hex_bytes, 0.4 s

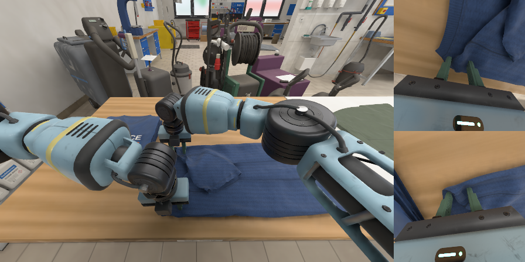R -75 421 347, 2 100 1, 100 -2 3, 35. L -74 421 140, 3 100 1, 100 -3 4, 37. Base. Head 0 42. Camera 437, 0 67 74, 100 0 0

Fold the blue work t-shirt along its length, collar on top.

7FE82B7FF7EC800800BBF7FC82C801814813802B6F800800800800800
